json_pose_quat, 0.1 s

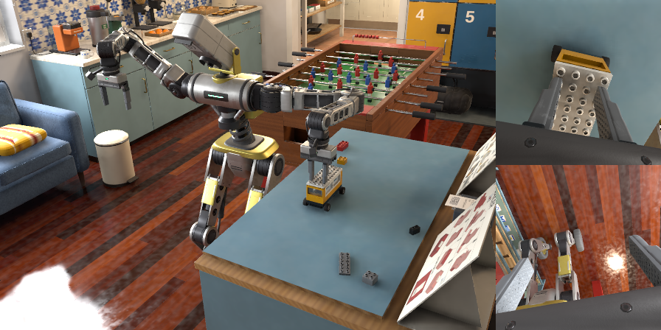R 376 -274 1141, 0 0 -100, 0 -100 0, 110. L 245 506 947, 1 1 -100, 0 -100 -1, 38. Base. Camera 1582 1122 1743, -74 -50 -45, -54 84 -5
{"right": {"position": [0.376, -0.274, 1.141], "rotation": [0.001, -1.000, 0.001, -0.001], "gripper": 0.110}, "left": {"position": [0.245, 0.506, 0.947], "rotation": [0.003, -1.000, 0.002, -0.004], "gripper": 0.038}, "base": [0.000, 0.000, 0.000]}

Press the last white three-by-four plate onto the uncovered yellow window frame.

{"right": {"position": [0.377, -0.273, 1.141], "rotation": [0.000, -1.000, 0.000, 0.000]}, "left": {"position": [0.244, 0.506, 0.927], "rotation": [0.001, -1.000, 0.002, 0.001]}}
